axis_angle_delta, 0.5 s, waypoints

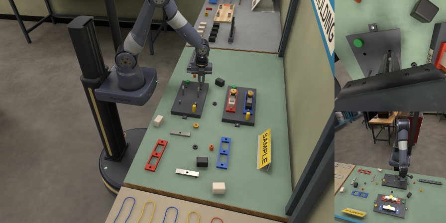R 442 98 911, 0 0 -100, 99 17 1, 9. Base. Camera 630 -1112 1816, -23 70 -67, 96 26 -6

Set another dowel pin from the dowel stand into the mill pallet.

position: -0.1 0.0 -0.4; rotation: 0.20 -0.98 -0.07 0.1; gripper: 0.0
base: 0.0 0.0 0.0
